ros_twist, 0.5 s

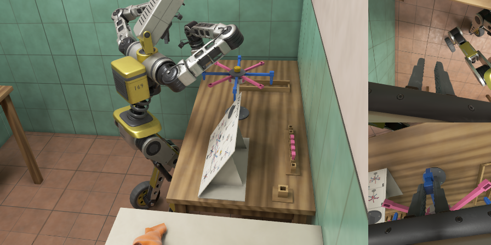R 307 -66 279, 15 -14 -98, 69 72 0, 15. L 304 276 316, 0 0 -100, -73 -69 0, 20. Base. Camera -673 -1497 1165, 41 71 -58, 83 -55 -8

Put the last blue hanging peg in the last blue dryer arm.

right_twist: {linear: {x: 0.000, y: 0.000, z: -0.031}, angular: {x: 0.00, y: 0.00, z: 0.00}}
right_gripper: {position: 0.000}
left_twist: {linear: {x: 0.000, y: 0.000, z: 0.000}, angular: {x: 0.00, y: 0.00, z: 0.00}}
left_gripper: {position: 0.020}
cmd_vel: {linear: {x: 0.000, y: 0.000}, angular: {z: 0.000}}
